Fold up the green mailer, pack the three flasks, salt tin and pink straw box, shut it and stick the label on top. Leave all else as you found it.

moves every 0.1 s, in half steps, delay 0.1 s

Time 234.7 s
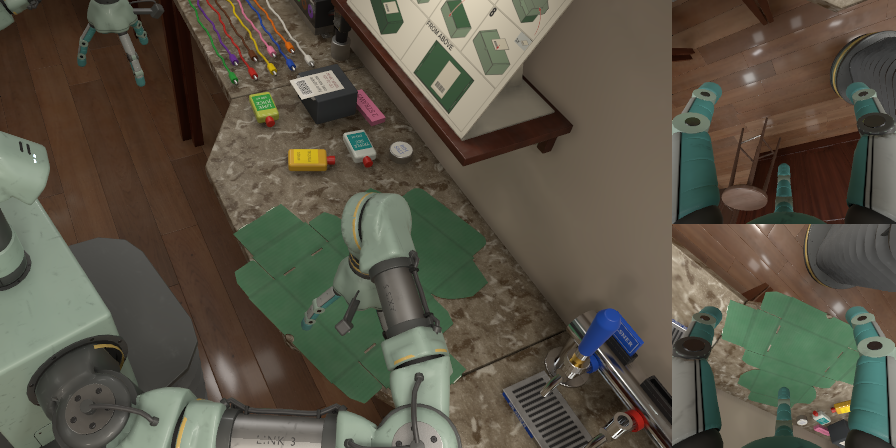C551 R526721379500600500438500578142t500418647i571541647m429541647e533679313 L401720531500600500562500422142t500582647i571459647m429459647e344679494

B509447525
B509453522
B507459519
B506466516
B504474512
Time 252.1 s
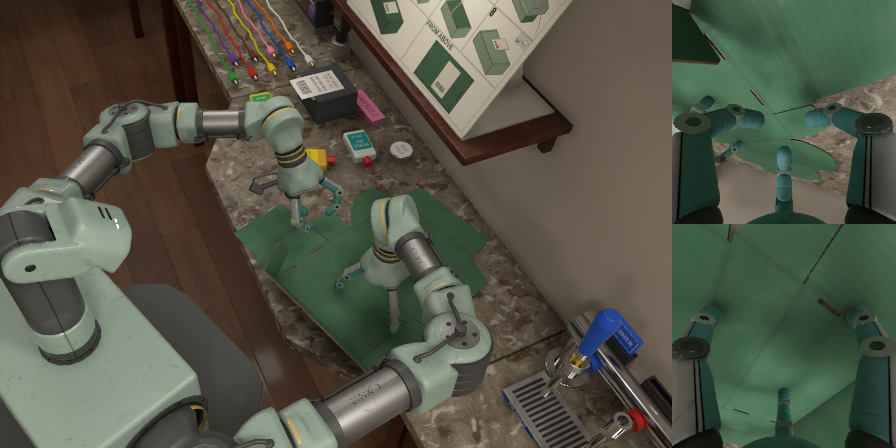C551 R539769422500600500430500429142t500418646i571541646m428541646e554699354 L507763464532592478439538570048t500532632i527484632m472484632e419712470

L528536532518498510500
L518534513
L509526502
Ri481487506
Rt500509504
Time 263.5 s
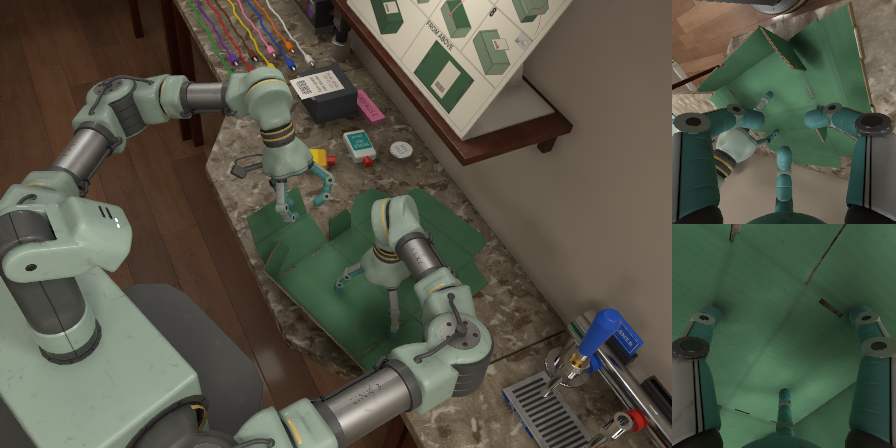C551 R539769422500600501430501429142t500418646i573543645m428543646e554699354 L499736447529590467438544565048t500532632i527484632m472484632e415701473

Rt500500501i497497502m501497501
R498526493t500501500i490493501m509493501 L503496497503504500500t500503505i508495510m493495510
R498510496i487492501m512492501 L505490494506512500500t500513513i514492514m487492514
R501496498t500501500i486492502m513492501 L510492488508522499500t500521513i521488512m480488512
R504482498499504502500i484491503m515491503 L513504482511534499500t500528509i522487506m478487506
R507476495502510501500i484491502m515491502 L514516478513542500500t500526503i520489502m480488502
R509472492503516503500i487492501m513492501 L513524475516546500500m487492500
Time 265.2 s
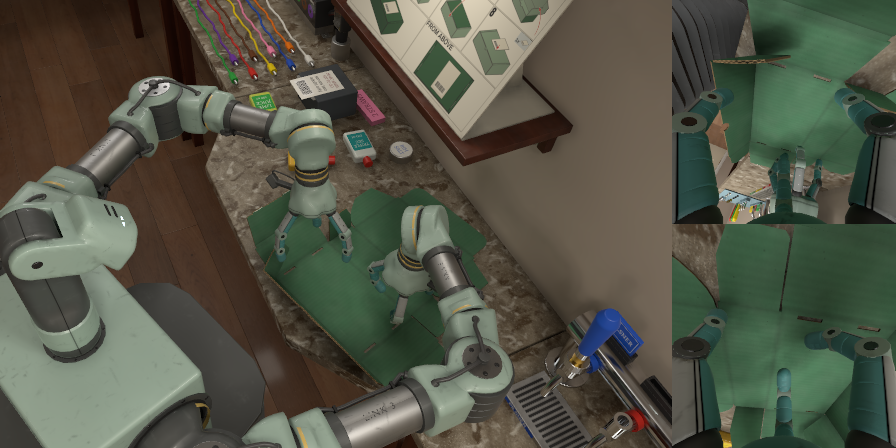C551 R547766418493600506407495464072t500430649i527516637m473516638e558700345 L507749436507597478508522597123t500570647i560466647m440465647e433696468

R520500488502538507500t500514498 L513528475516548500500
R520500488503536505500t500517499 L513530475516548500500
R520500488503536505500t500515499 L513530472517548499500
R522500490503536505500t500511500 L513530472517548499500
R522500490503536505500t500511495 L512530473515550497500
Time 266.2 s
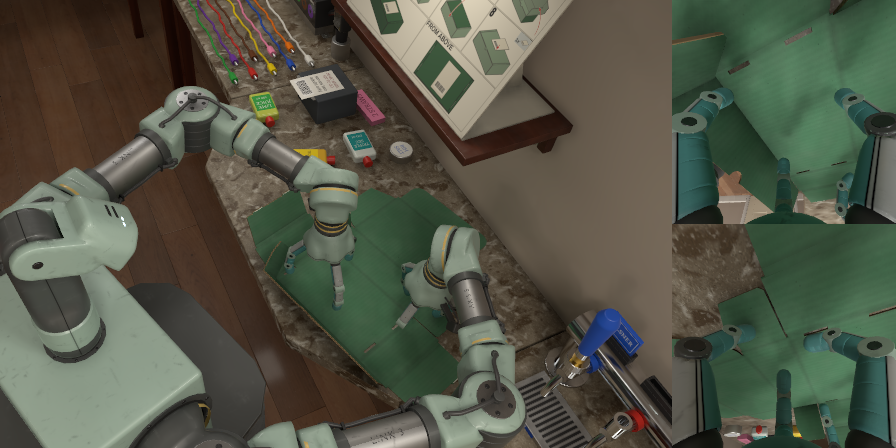C551 R556766414489598515402486514055t500457644i528516633m473516633e562706335 L512762427499600497568502573123t500570647i560466647m440465647e449694460

R523498491503536505500t500514490i494497497m506497497 L500540494
R525500489503538505500t500514493i486492493m514492493 L497536497
R523500488503538505500t500500498i501501501m499501500 L497532497
R523498488502536507500 L497526497
R525500489502536507500i508505504 L496528499
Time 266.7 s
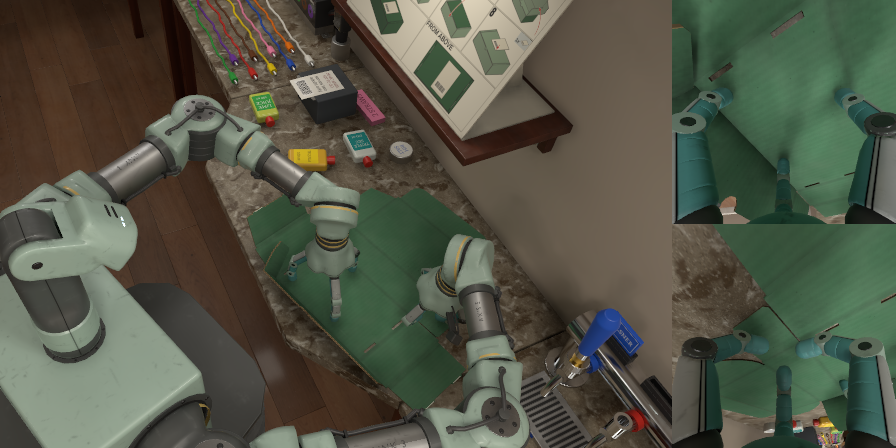C551 R561767412489597520410482539036t500472633i521512630m479512630e563708330 L513768426500600500573501568124t500570647i561465647m440464646e452697458

R529502490502536507500t500498499 Li499500500m499501500
R528502492503536505500 Lm498501500
R529502490503536505500
R526504491503536505500 Lm498501501
R523508491503532505500 Li498500501
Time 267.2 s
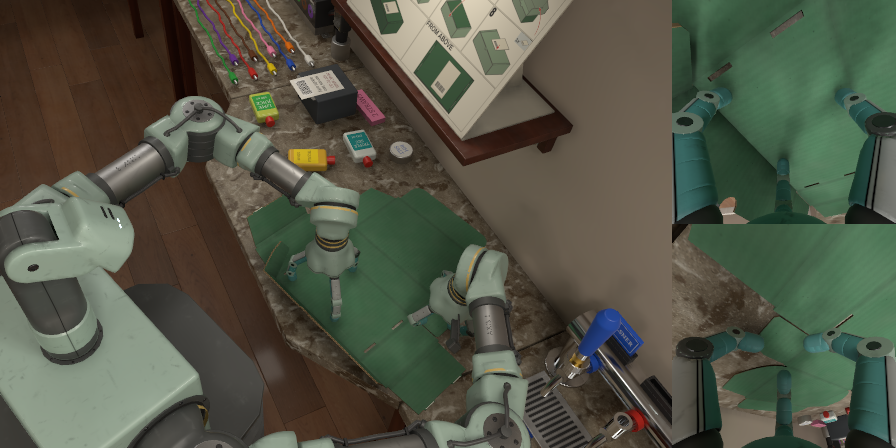C551 R567767410490596525423477559047t500468633i527516633m473516632e563710327 L513768426500600500573500568124t500570647i562465646m440464646e452697458

R517514496503524505500
R507518501 Lm497502501
R500518503
hold
R499504502
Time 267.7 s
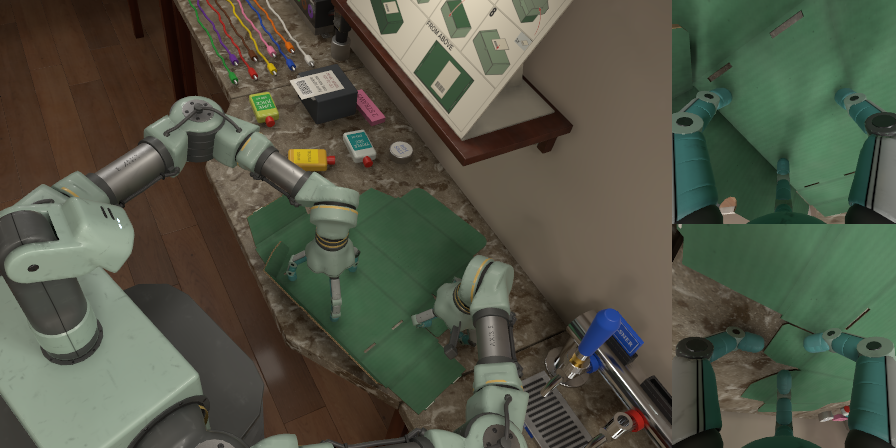C551 R570770410491596527432474568047t500468632i527516633m473516632e563713324 L513768426500600499573500568124t500570647i561465646m440464646e452697458

Li498500502
Li497500502m496503501
L496528499502500501500
R497500503
R490502512t500499501
R483504520
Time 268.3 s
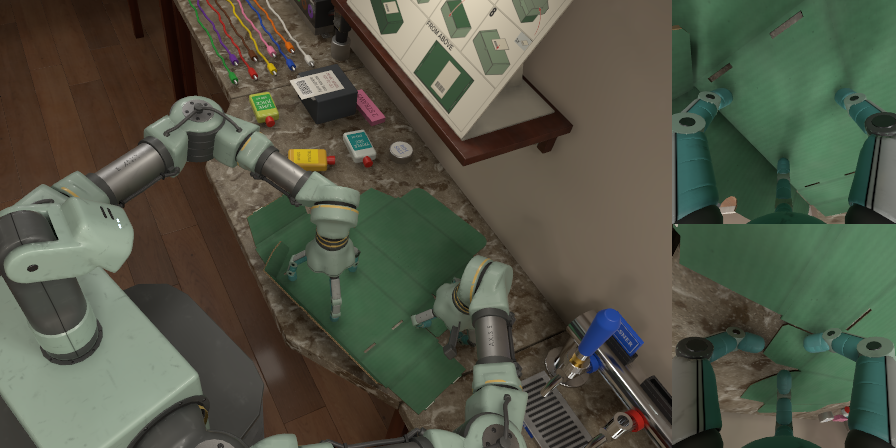C551 R569770410491596527432474569047t500468632i527516633m473516632e563714324 L513768426500600499573501568124t500570647i561464647m440465647e452697458

R483504520497502500500 Li498501501m496503500
R488502514
R492494509500500500500
R494484508t500502501 Li497501501m495503500
R492470509t500503501
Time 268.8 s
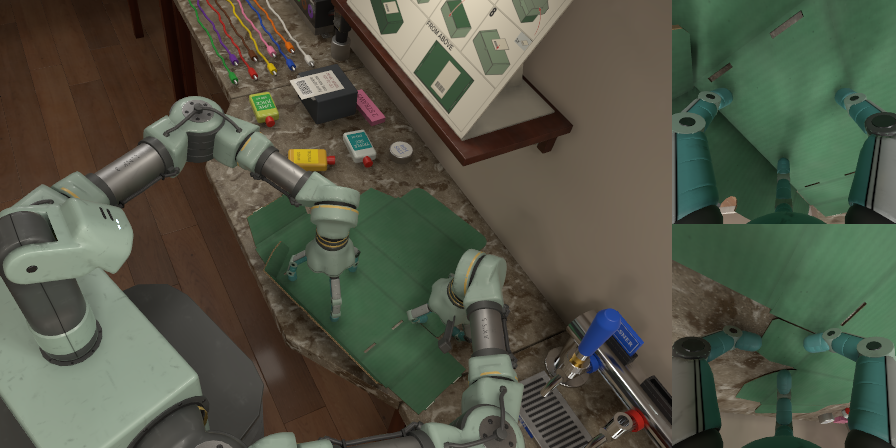C551 R568770412492596526432476570049t500465633i527516633m473516632e562713327 L513768426500600499573501568124t500570647i561465647m440465647e452697458

R490458512t500505500
R483452517t500506499
R478450523t500507498
R471452531t500508497
R463456537t500509497
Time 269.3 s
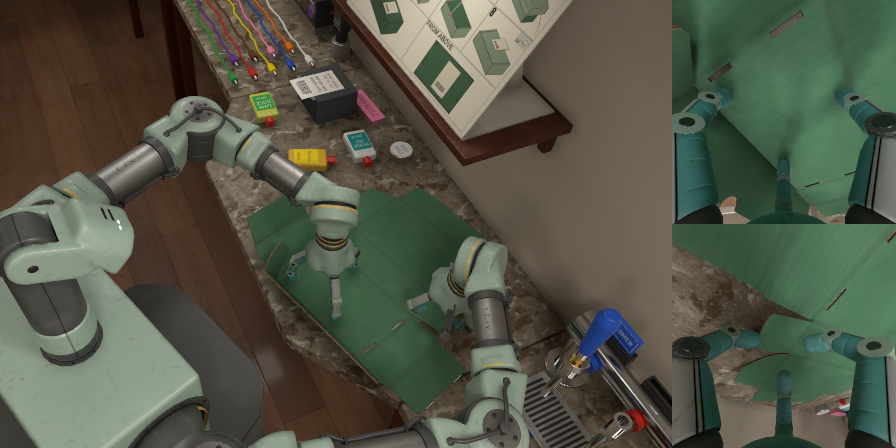C551 R566762414492596526433475570051t500463635i527516633m473516632e563710328 L513768426500600499573501568124t500570647i561465647m440465647e452697458

R457462545t500510497 Lm495503499
R450474550500498503500t500509499
R448488553t500507500
R448500553t500502503 Lm500502500
R449512551t500498504 Lm501502501
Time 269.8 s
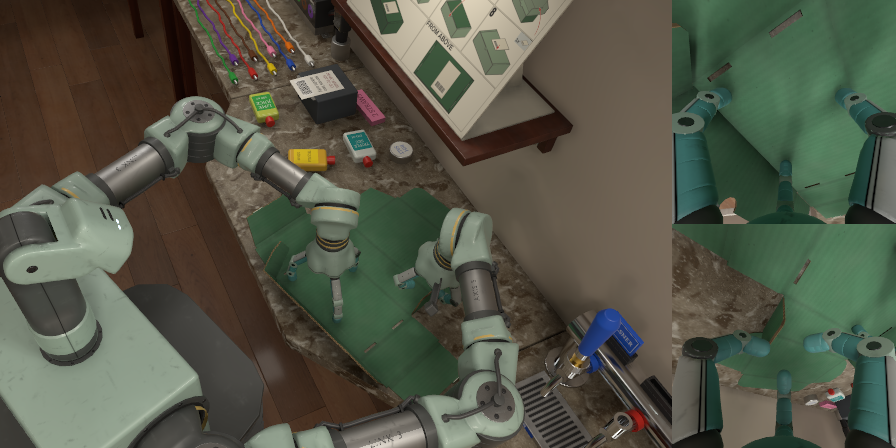C551 R559755422492596526432475569042t500476629i527516633m473516632e561705336 L513768426500600500573500568127t500570646i561464646m435466645e452697458

R452520548t500495505 Li496502501m502502501
R457532542t500493504 Li496503502m503501502
R462536539t500494502 Lm504501502
R469540531t500496501 Li495503502m505501502
R475542526t500496501 Lm505501502
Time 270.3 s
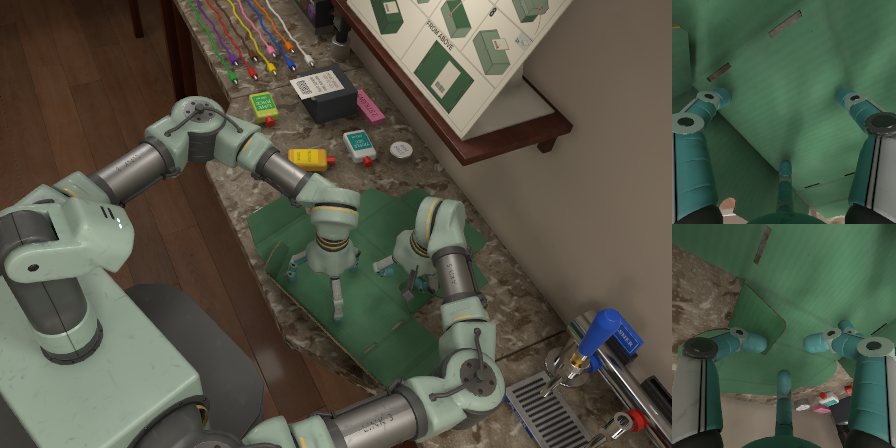C551 R550760431491596526432475569046t500470634i527516633m473516632e557708345 L514768426500600500573500568127t500570646i562464646m435465646e452697458

R482538519 Lm506501502
R487534512 Li494504502m507501502
R492524506 Lm508501502
Rt500499500
Lm509501502
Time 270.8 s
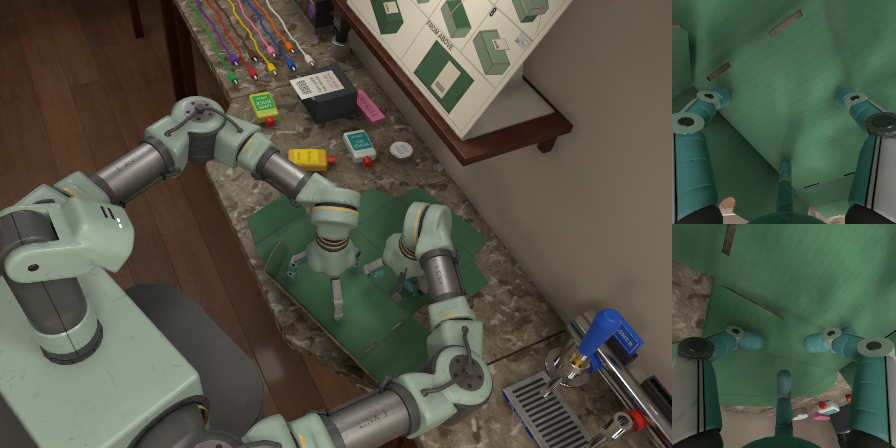C551 R547767434491596527432475569048t500467635i527516633m473516632e555712348 L514768426500600500573500569127t500570646i562464646m436465646e452697458

Li493504502
Lm510501502
Rt500500501 Lm511501503
Li492504502
Rt500501501 Lm512501503
R501494498t500505499i496497500m504497500 Lm511501502
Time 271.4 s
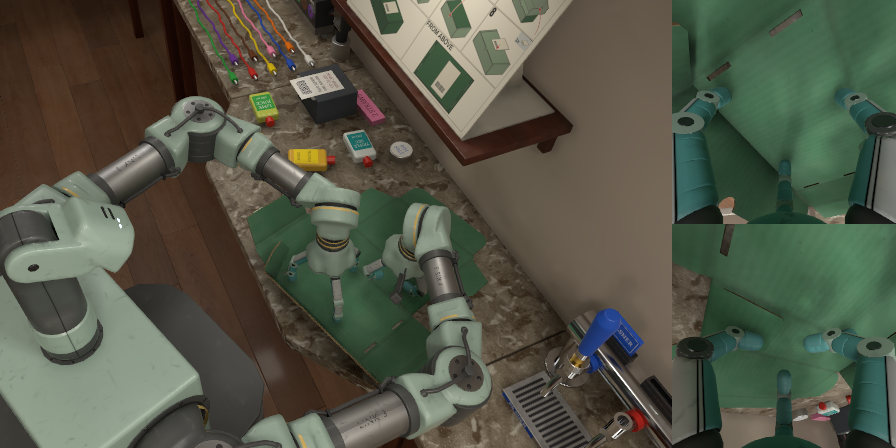C551 R547767434491596527432475569048t500467635i527516633m473516632e554713348 L514768426500600500573500569127t500570646i562464646m436465646e452697458

R510478495t500505498 Lt500497501m509503502
R517464489i496497500 Lt500493501i488506502m512505502
R521466484497500497500t500504499i495498500m504498500 Lt500492501i487507502m514506502
R521476481497500495500t500507500i495498500m504498500
R521488481494502492500t500506500i495498500m504498500 Lt500493501i489507502m513506502
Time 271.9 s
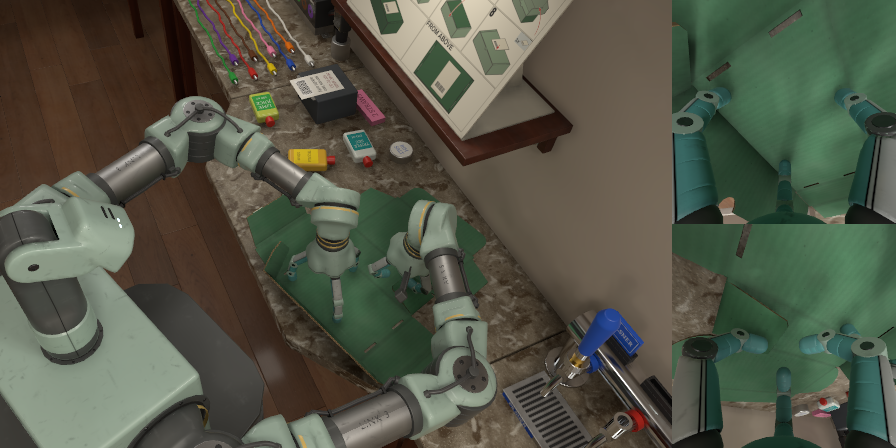C551 R549763433491596526432475569038t500472633i523513633m477513632e556710347 L514768426500600500573500569127t500570646i562464646m436465646e452697458

R521492481494502492500i496497500m504498500 Lt500494501i490506502m510504502
R521494481494502492500t500503500i496497500m504498500 Lt500496501i492504502m508503502
R520492480494502492500i496497500m504498500 Lt500497501i494504502m506502502
R520494480494502492500t500503500i495497500m504498500 Lt500498501i495503502m505501502
R520496480494502492500t500504500i495497500m504498500 Li496503502m504501502
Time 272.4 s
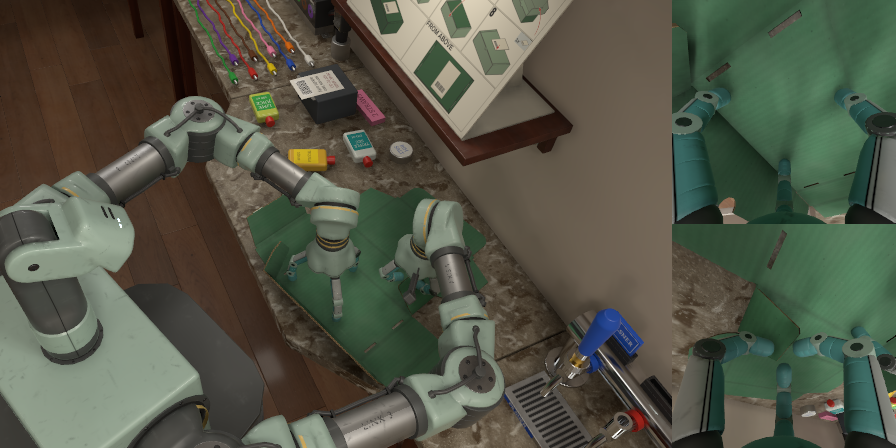C551 R554761429497597523432481571024t500480633i516509633m482510632e557707345 L514768426500600500573500568125t500570646i562464646m439466646e452697458

R521496481494500492500t500504500i495497500m504498500 Lt500499500m503501501
R523496482492500491500t500504500i495497500m504497500 Li497502501
R521498484492502491500t500498500i495497500m504497500 Lm502500501
R520500486492502491500i495497500m504497500
R519500487492502491500i495497500m504498500
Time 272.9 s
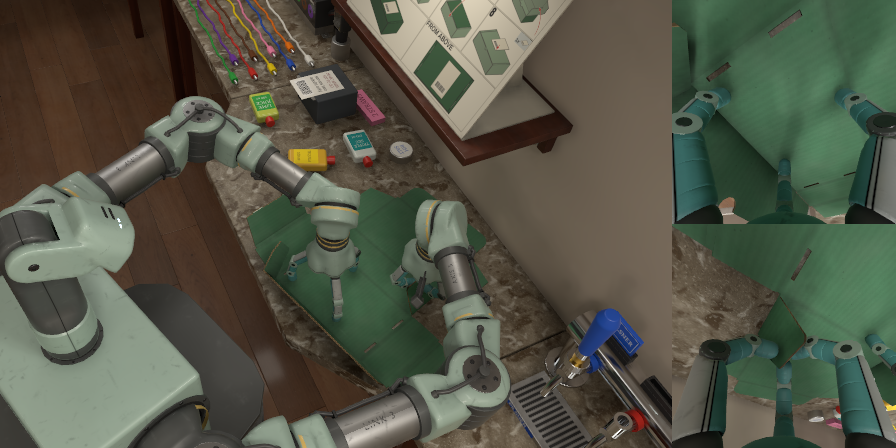C551 R558761425503598518431489572011t500484633i510505633m488507633e558704344 L514768426500600500573500569125t500570646i562464646m439466646e452697458

R519500487491502489500i495498499m505498500
R515500489492502491500m505498500
R512502492494502492500m505497500
R509502492495502493500t500503499i497498498m503499498
R510502495494500495500t500511495i487493490m511494490
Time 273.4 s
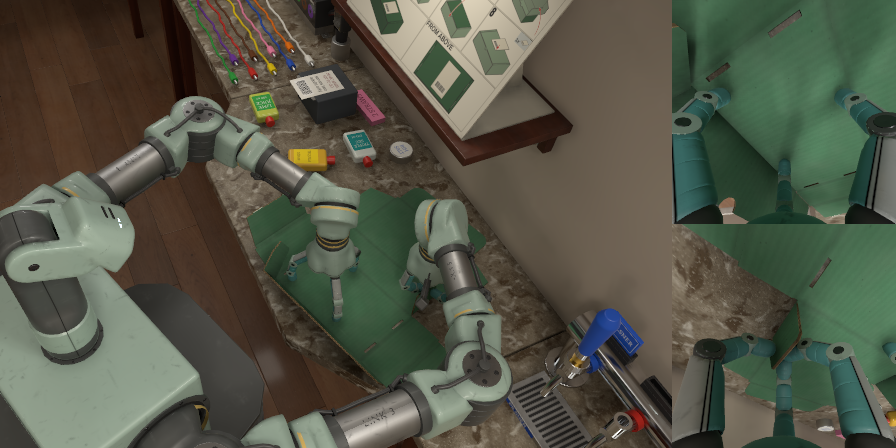C551 R562761422509599513432497573006t500481633i505503633m493504634e558702344 L514769426500600500573500568125t500570646i562464645m438466646e452697458

R505500497t500506500i498500499m504498499
Rt500501500i497500498m503499498
Rt500507495i488494490m511495491
Rt500513490i480489480m519490481
Rt500517487i476487474m523488476
